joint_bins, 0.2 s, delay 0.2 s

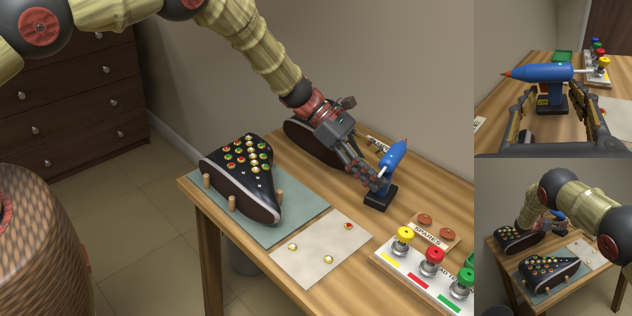R joints -8 66 14 61 -83 59 -45, 861 -122 85, 37 -81 -46, -91 -42 0, 72. Torso joints 265. Camera 226 -577 694, 38 68 -63, 88 -48 0

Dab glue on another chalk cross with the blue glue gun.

128 128 128 128 128 128 128 84 128
